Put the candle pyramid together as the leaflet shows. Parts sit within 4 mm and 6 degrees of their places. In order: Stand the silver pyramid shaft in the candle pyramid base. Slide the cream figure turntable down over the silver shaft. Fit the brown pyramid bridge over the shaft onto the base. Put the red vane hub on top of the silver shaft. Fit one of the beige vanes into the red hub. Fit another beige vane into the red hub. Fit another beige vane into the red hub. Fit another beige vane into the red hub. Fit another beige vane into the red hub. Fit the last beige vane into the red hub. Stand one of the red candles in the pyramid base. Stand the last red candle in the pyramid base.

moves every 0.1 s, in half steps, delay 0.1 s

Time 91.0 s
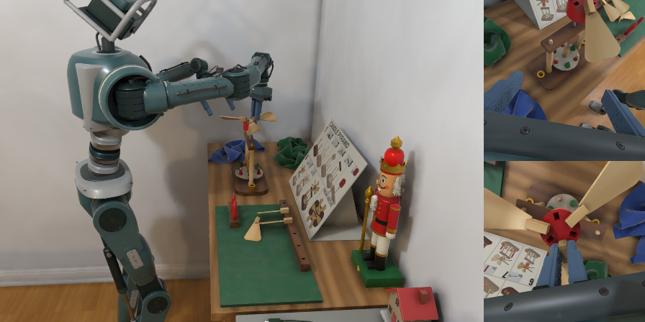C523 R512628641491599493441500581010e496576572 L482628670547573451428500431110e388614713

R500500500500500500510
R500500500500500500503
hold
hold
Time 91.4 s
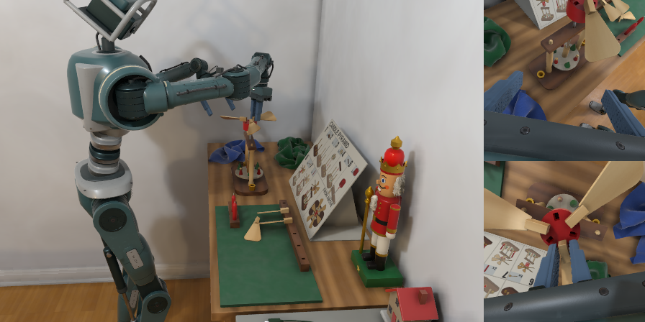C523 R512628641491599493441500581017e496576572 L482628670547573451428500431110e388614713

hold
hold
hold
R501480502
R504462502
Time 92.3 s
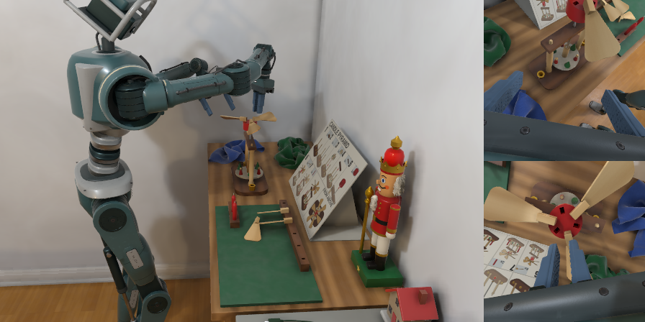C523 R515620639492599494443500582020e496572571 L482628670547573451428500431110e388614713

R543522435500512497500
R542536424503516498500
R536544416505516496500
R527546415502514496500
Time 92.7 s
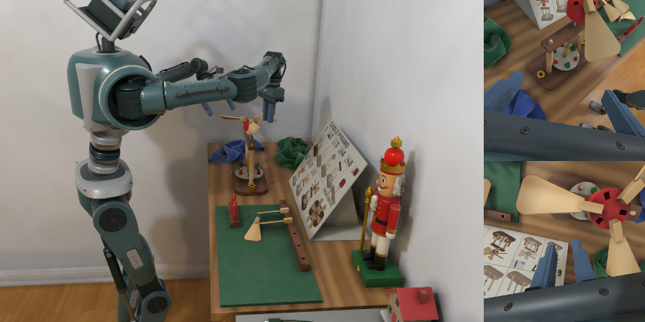C523 R524626624494600497452500587022e501574558 L482628670547573451428500431110e387614713

R517546415502514496500e509516411
R513548413502516496500
R510550413502516496500
R509552414502514496500
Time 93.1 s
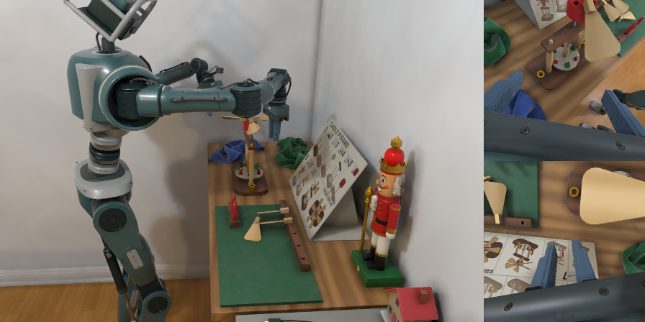C523 R528636604497600499462500593022e503578537 L482628670547573451428500431110e388615713

R508552417501514494500
R510556419499514496500
R511560423500514497500
R512564424502516496500e480516442
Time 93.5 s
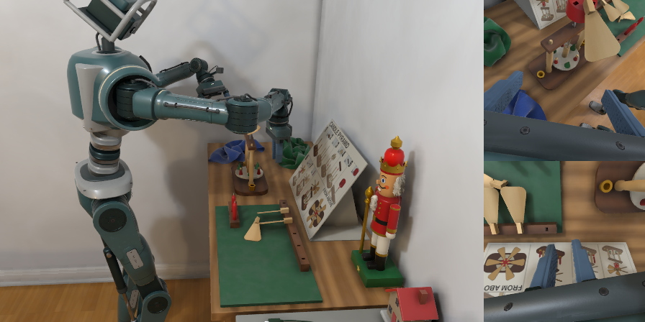C523 R530649586500600500472500596022e500584519 L482627670547573451428500431110e388615713

R513566426501516494500
R514570430501514494500
R514572438502514496500
R515568442499514496500
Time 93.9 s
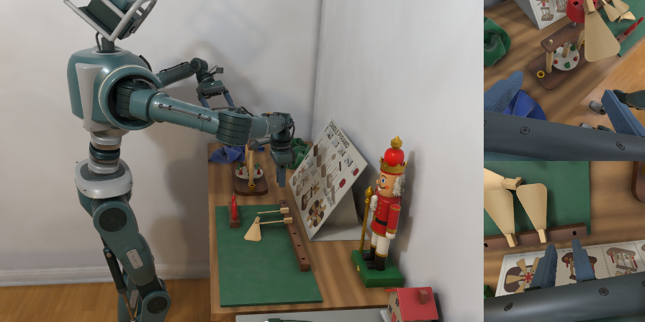C523 R533664570504600501484500599022e496588507 L482628670547573451428500431110e387614713

R511552456499510496500
R508538468500506497500
R505520483
R502506496500502500500
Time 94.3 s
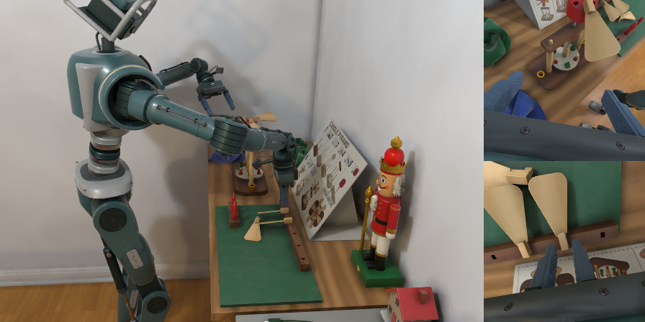C523 R535674561506600500491500600022e493592503 L482628670547573451428500431110e387614713

hold
hold
R501510502
R501522502
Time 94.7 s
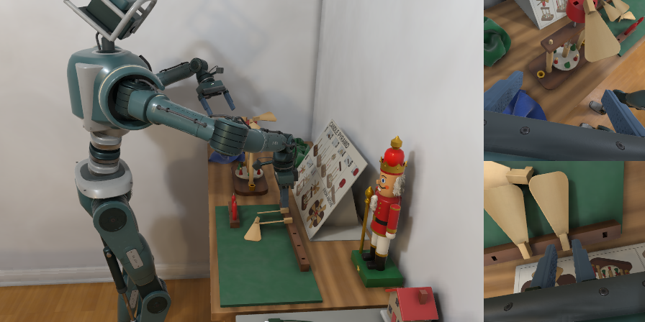C523 R535675561506600500491500600022e493593503 L482628670547573451428500431110e387614713

R501524502499500498500
R501518502
R500516500
R502514499
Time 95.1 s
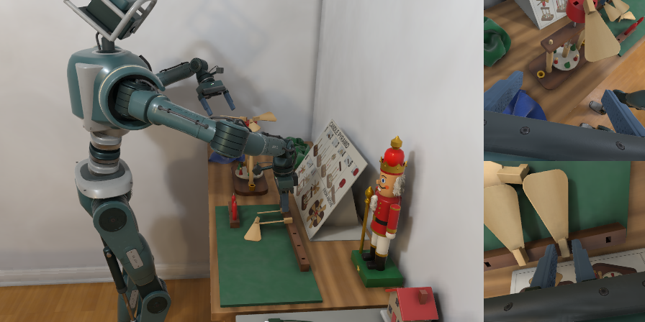C523 R535679561507600500491501600022e493594504 L482628670547573451428500431110e387614713

R503510500
R500506500
hold
hold
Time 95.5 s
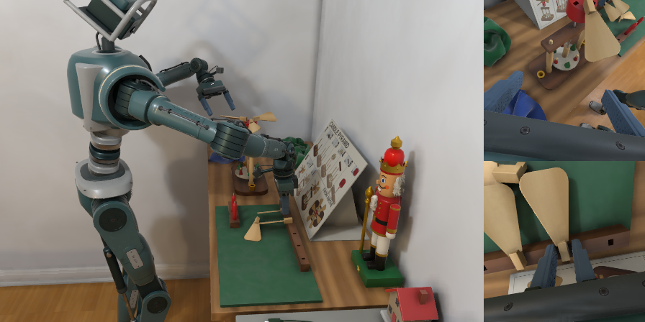C523 R536681561507600500491501600022e493595505 L482628670547573451428500431110e387614713

R500500500500500500478
hold
hold
hold
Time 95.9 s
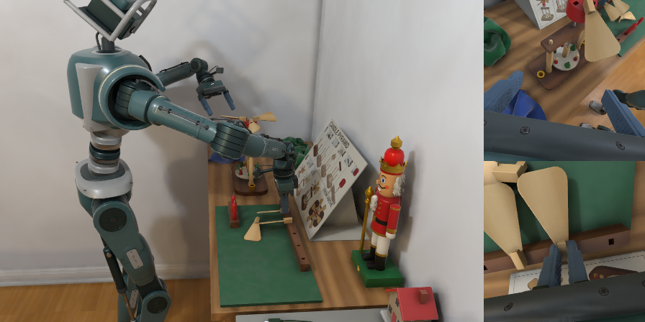C523 R536681561507600500491501600010e493595505 L482628670547573451428500431110e387614713

hold
hold
R497480500
R496458501
R492444506500506500500e499474488
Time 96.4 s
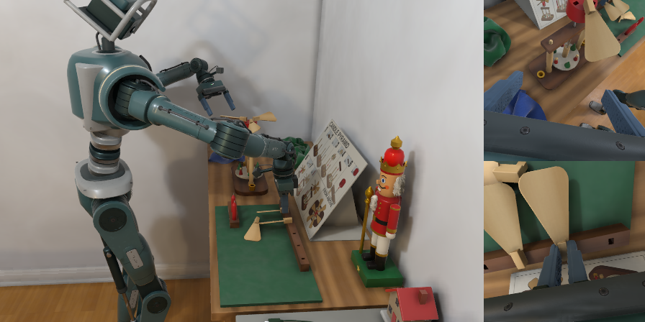C523 R535680561507600500491501600010e493595504 L482628670547573451428500431110e387614713

R487436513500514500500e500470490
R484428515500520500500e500468490
R480422520500524500500e501470494
R477416526499528498500e503472500
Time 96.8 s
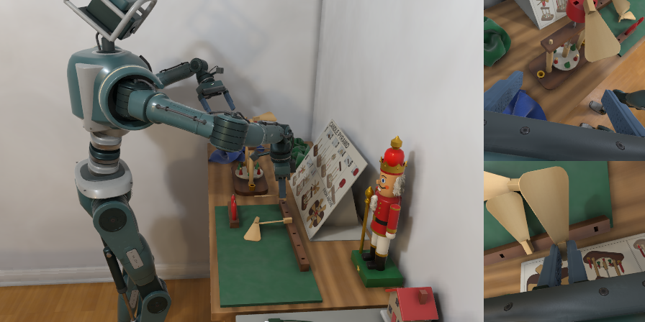C523 R533666563508600499501501600010e493589502 L482628670547573451428500431110e388615713

R474416525499530498500
R474412528500532500500
R474410531500534500500
R472412535500534500500
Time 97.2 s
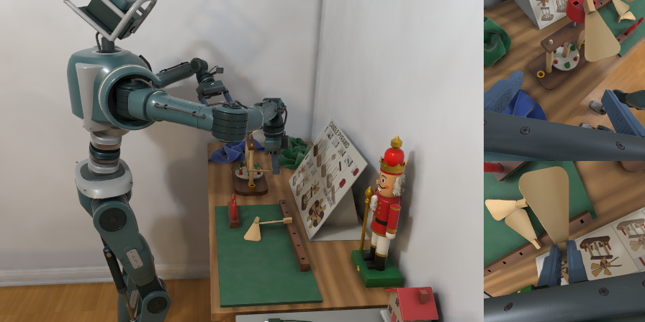C523 R528647569509600497524501597010e493583502 L482628670547573451428500431110e387614713

R473416539499534498500
R472424548499536498500
R471434554500536500500
R470444559500534500500e519468556
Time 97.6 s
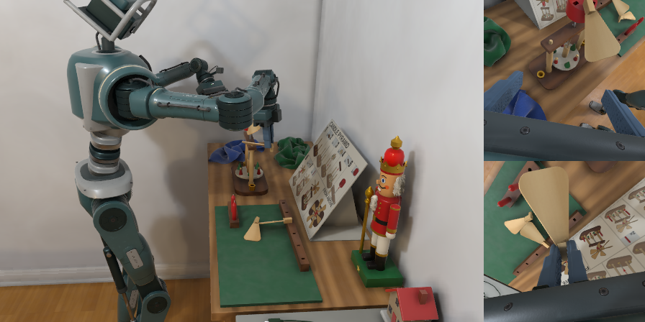C523 R522628578510599493549501587010e497577509 L482628670547573451428500431110e387614713

R470454565497534500500e519470566
R469462573499536498500e518474578
R469472583500536500500e514476586
R468482589500536500500
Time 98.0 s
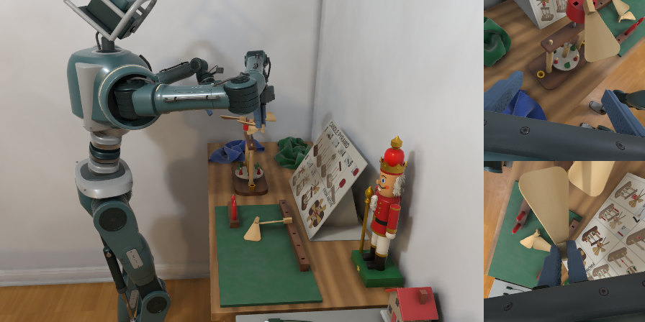C523 R515617592509599490570501571010e501570524 L482627670547573451428500431110e387614713

R471490592499536498500
R473498595499536498500
R477504594500534500500
R485510594500534500500
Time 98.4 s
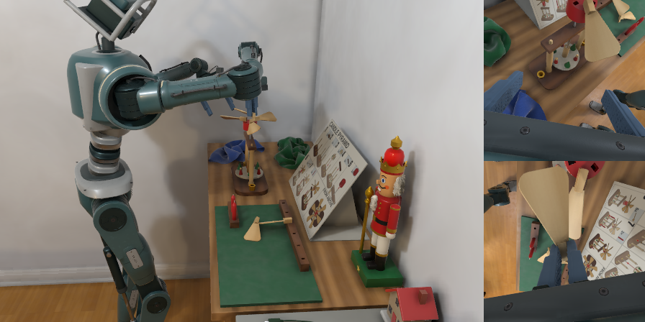C523 R508614613506599486587501549010e502567546 L482628670547573451428500431110e387614713

R492516593500534497500
R498524591500534497500e472506594
R503528584499532498500e465510591
R505524565500526500500e468508569
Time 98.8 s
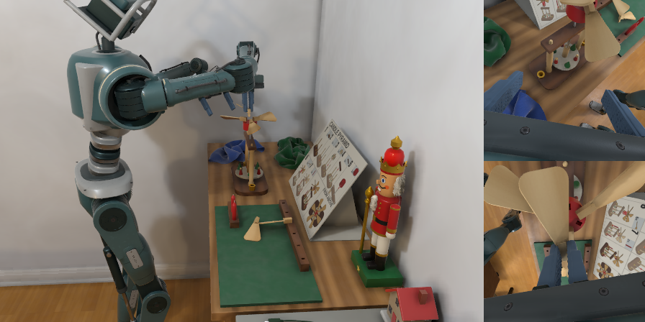C523 R506618634503599484597501525010e497569568 L482627670547573451428500431110e387614713

R507520545502518499500e476510547
R507510522502508499500
hold
hold
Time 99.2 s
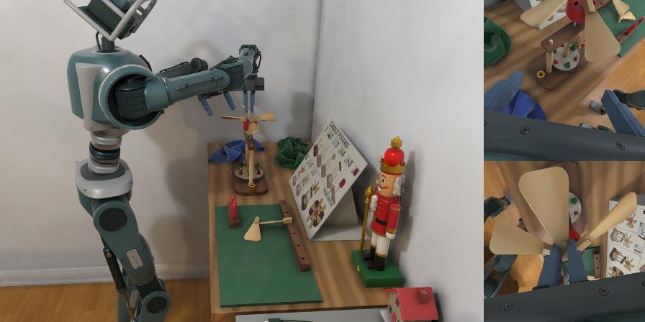C523 R507622644501599483599501510010e492571580 L482627670547573451428500431110e387614713

hold
R502508499496500501500
R502514499491500502500
R500514500493500501500
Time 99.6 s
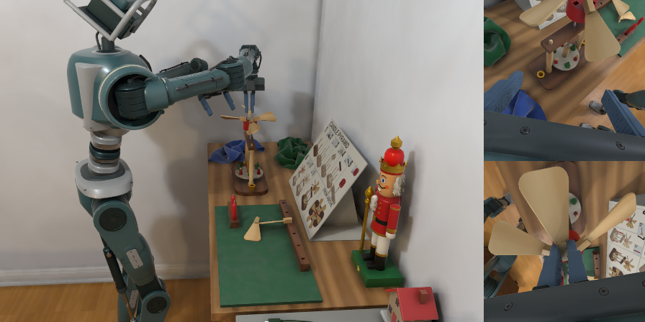C523 R507622644501598482599501510010e491571580 L482628670547573451428500431110e387614713

R500510500
R500510497
R500510497503500500500
R502512499510502500500
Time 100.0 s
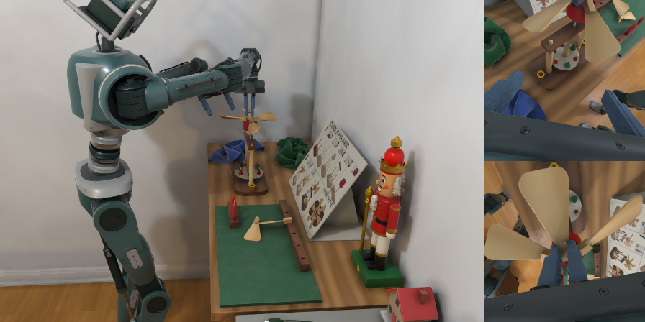C523 R507625644501598479599501510010e490572582 L482628670547573451428500431110e387614713

R500512497517502502500
R500510497512500503500
hold
R498502501
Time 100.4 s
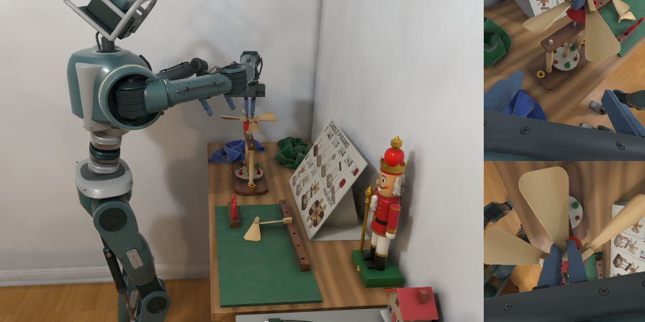C523 R507628643500599488600502510010e494574576 L482627669547573451428500431110e387614713

hold
hold
hold
hold
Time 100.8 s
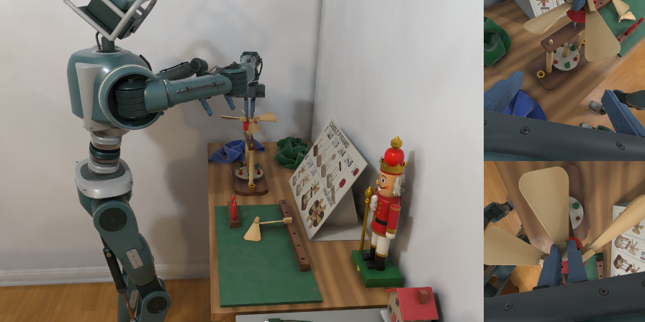C523 R507628643500599488600502510010e494574576 L482628670547573451428500431110e387614713

R500500500502500499510
R500500500502500499503
hold
hold
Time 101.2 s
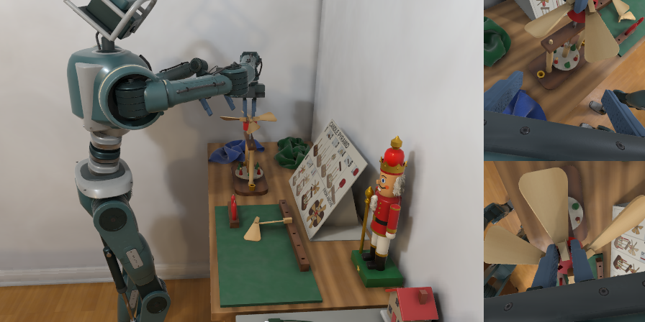C523 R507628643500599488600501510017e494574576 L482628670547573451428500431110e387614713

hold
hold
hold
R500480503
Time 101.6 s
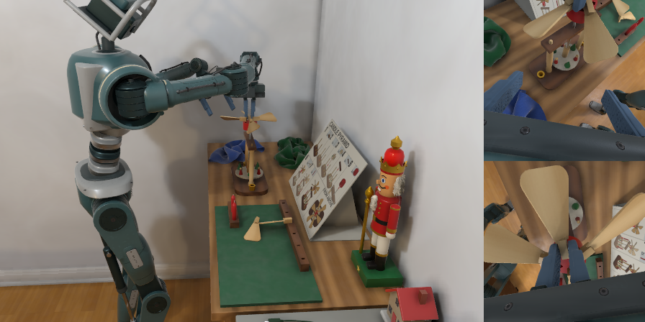C523 R507628643500599488600501510013e494574576 L482628670547573451428500431110e387614713

R501462504
R507460499498504501500
R517468489498508501509
R535484473503516500500
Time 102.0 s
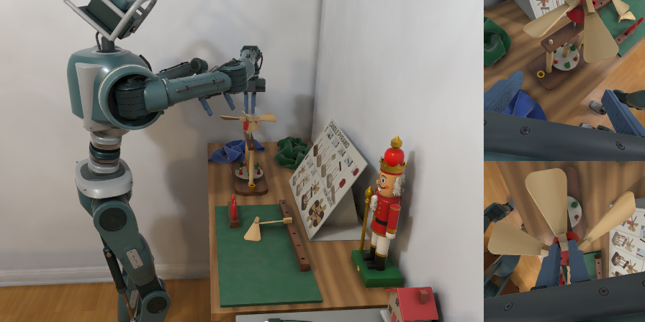C523 R508622644500599488600501509013e493572577 L482627670547573451428500431110e387614713

R552500456503526500500
R563514445503532500500e521504453
R563524438504534499500e524504440
R554530432504536499500
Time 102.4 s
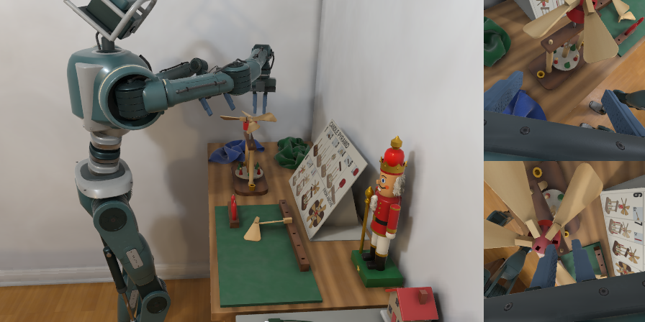C523 R518621635497599490600502491022e497571569 L482628670547573451428500431110e387614713

R541536429504536499500
R529542426504534499500
R522546424504536499500
R515548422503536498500
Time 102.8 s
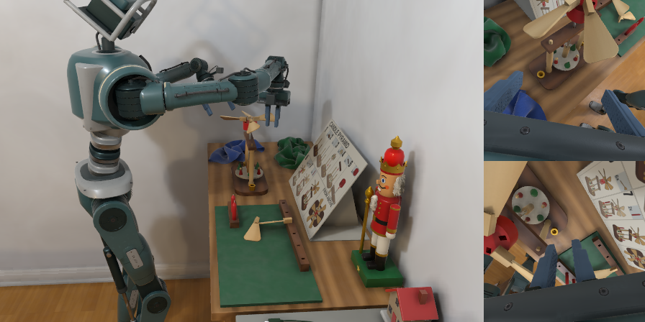C523 R528629619496600494593501464022e502575553 L482627670547573451428500431110e387614713

R511548420503534498500
R507550418503534498500e497518413
R504552418503536498500
R502552419503536498500
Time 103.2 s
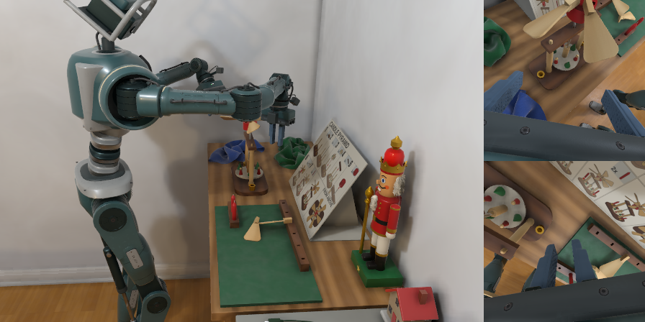C523 R530640602498600498580500440022e503581534 L482627670547573451428500431110e387614713

R501554418503534498500
R503554416503536498500
R506552417503536498500
R508552417500534497500
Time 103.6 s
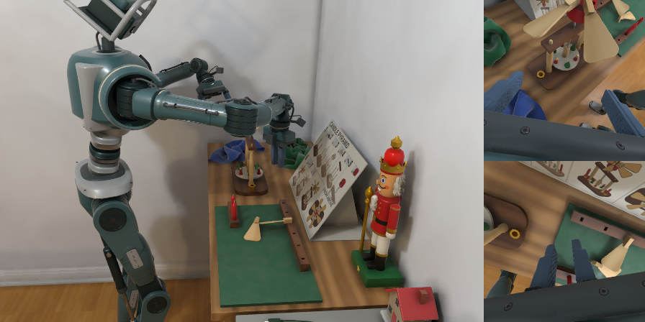C523 R531652583500600500560501420022e499586515 L482628670547573451428500431110e387614713

R510552416500534497500e474510444
R511550417502536496500e471502444
R513550416502536496500
R517548418502534496500
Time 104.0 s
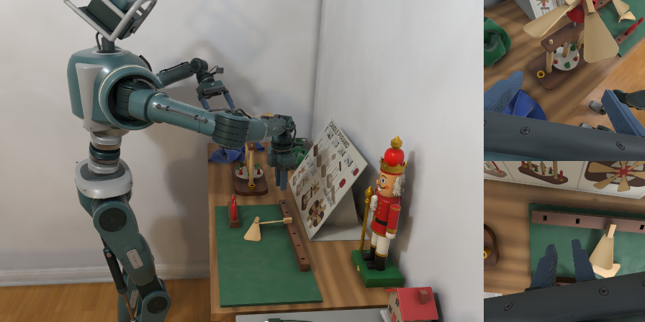C523 R532663564503600501536500407022e493588502 L482628670547573451428500431110e387614713

R519544424500532497500
R517534438500526497500
R512524457500518497500
R505512478
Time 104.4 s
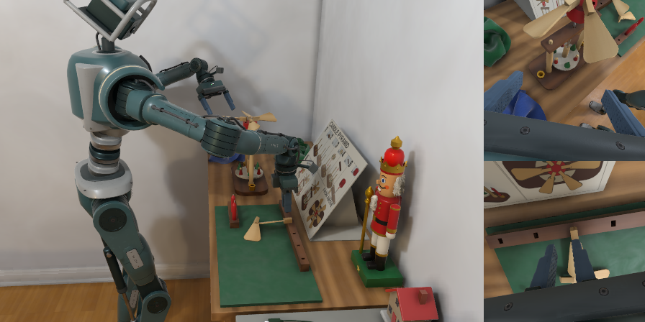C523 R536673548506600501513500401022e488591494 L482627670547573451428500431110e387614713

R502504493499502498500
hold
hold
R500510503
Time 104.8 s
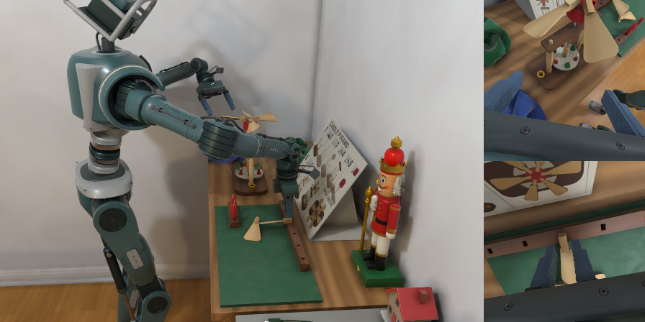C523 R537675545507600500509500400022e487591493 L482628670547573451428500431110e387614713

R500522503
R500524503
R501518502
R500514500
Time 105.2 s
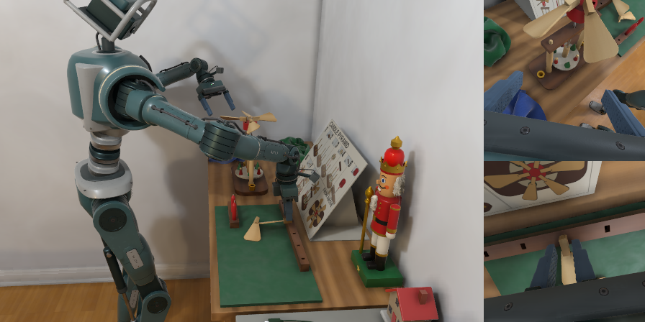C523 R537678546507600500509500400022e487592494 L482628670547573451428500431110e388614713

R500514500
R502512499
hold
R501502502
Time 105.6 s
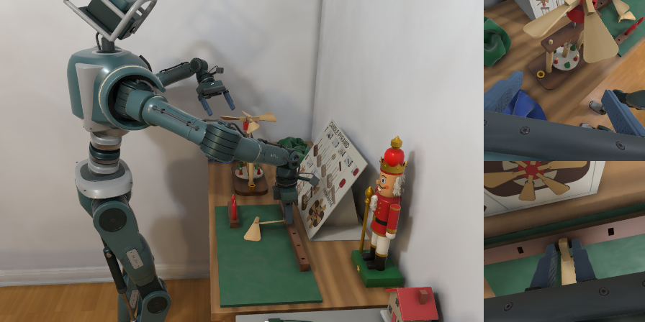C523 R537681546507600500509500400022e488594495 L482628670547573451428500431110e388614713

R501500502501500502478
R500500500
hold
hold
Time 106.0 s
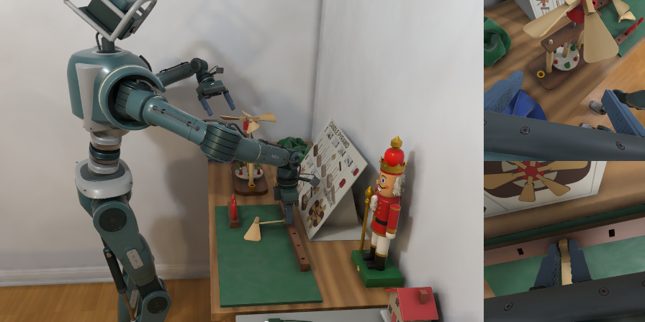C523 R537681546506600501509500400011e488594496 L482628670547573451428500431110e388614713

hold
hold
R497480500
R496460501
R490448503
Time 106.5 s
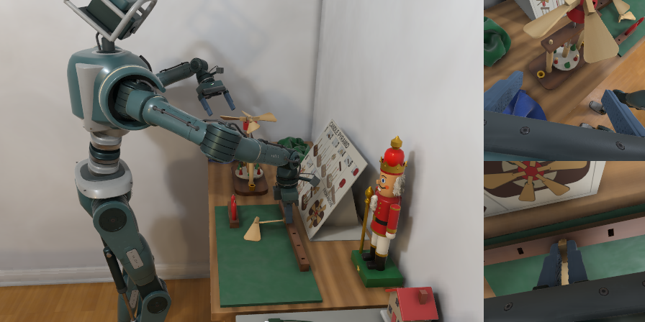C523 R537680546506600501509500400010e488593495 L482628670547573451428500431110e387614713

R482446509500498500500
R463450521500494500500e492478486
R446456532499492498500e493480488
R432464543499490498500e494484489
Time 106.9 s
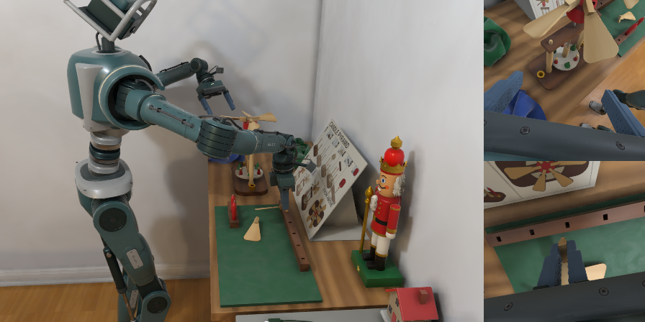C523 R532668548506600501511500401010e485589491 L482627670547573451428500431110e387614713

R426472551500488500500
R427470560500486500500
R432468566500486500500
R442464571500486497500
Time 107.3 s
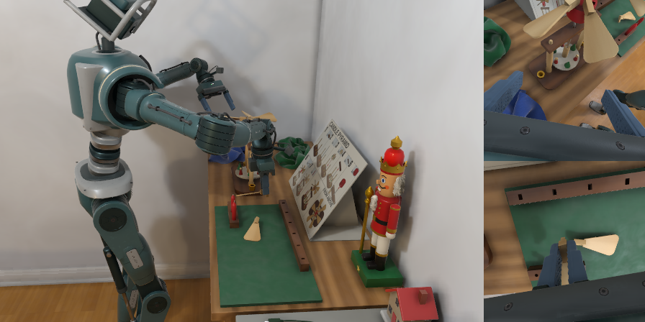C523 R517661559508600501520499402010e486587491 L482627670547573451428500431110e387614713

R447462575500486497500
R452460578500486500500
R458456582500486500500e539490566
R463456583500488500500e539484571
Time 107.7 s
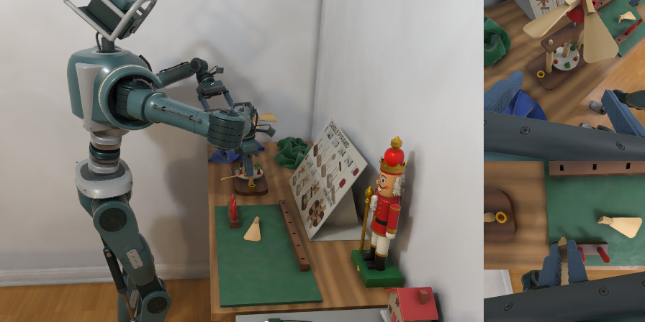C523 R505652575510600502531499405010e492587500 L482627670547573451428500431110e387614713

R466456583500488497500
R472454584500486497500
R477452587502486499500
R485454588502488499500
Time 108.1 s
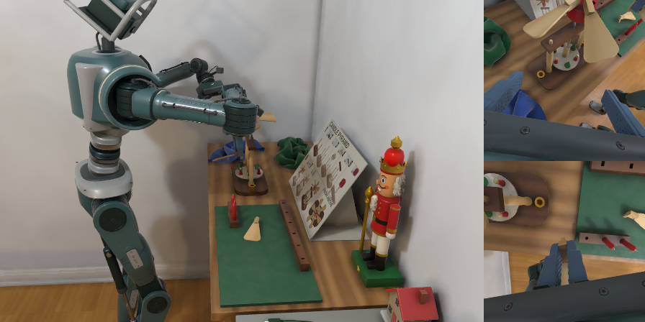C523 R498642594511599503540498408010e500583518 L482628670547573451428500431110e387614713

R493454587500486497500
R501454588502486499500e507472583
R511456588502486499500
R520458586502486499500
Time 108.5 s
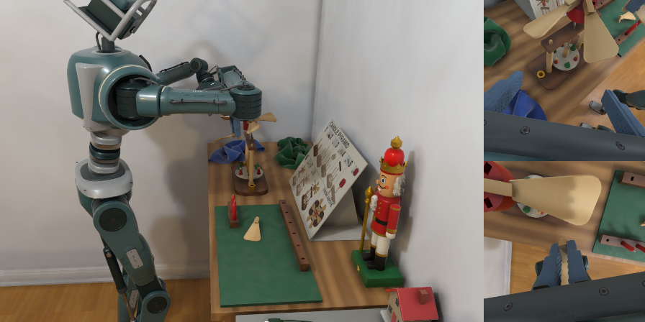C523 R496632614512599505549498413010e503579537 L482627670547573451428500431110e387614713

R526460579500488497500
R526468559500492497500
R521480540503494498500
R512490521
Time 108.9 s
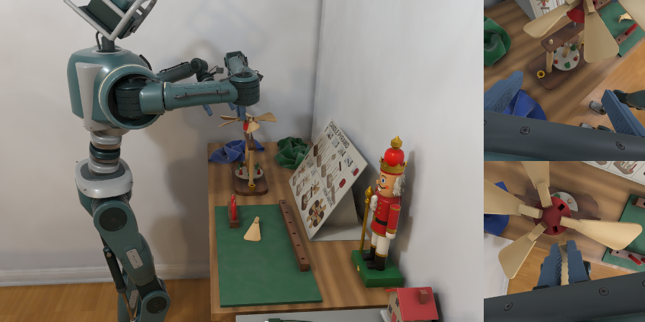C523 R501623631512599505557497418010e502574553 L482628670547573451428500431110e387614713

R504498505500498500500
R500500500
R500500500500500500500
R500502500
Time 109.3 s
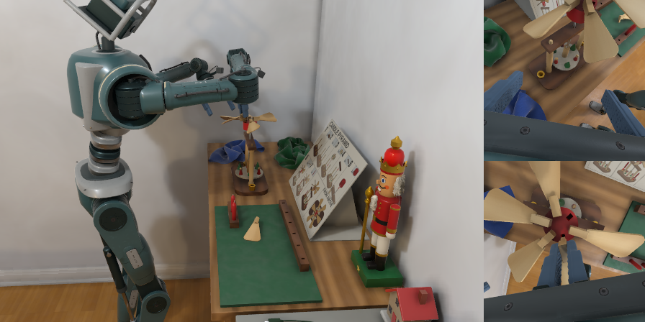C523 R502622633512599506558498419010e502574555 L482628670547573451428500431110e387614713

R500506500496500498500
R500510503492500499500
R500510503
R500510500
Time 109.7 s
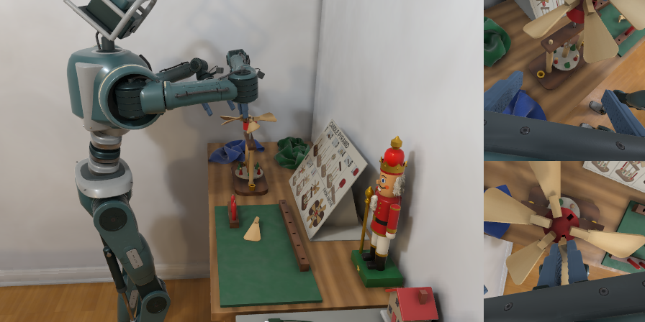C523 R502623634513599503558495419010e501574557 L482628670547573451428500431110e387614713

R502510499
R502512499
R502514499501500507500
R502514499500500513500
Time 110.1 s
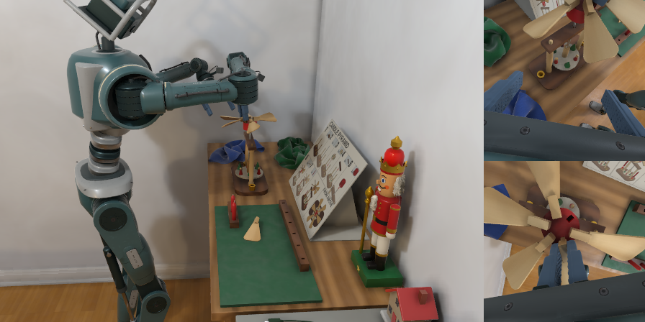C523 R502626633512599503558495419010e501575557 L482628670547573451428500431110e387614713

R503510500500500510500
R500506500
hold
hold
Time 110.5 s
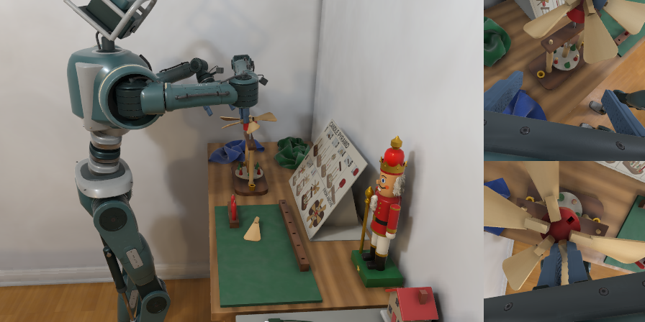C523 R503628633506600503559499419010e501577557 L482628670547573451428500431110e387614713

hold
R500500500500500500510
R500500500500500500503
hold
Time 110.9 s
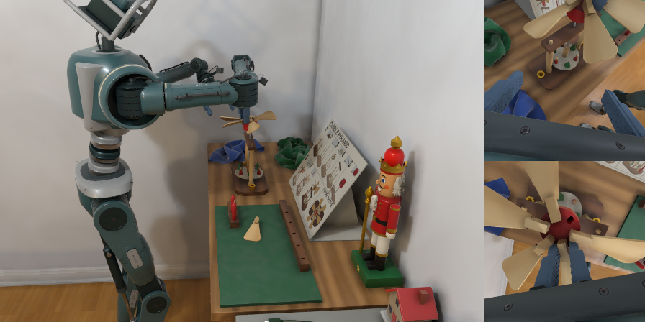C523 R503628633506600503559499419019e501577557 L482628670547573451428500431110e387614713

hold
hold
hold
hold
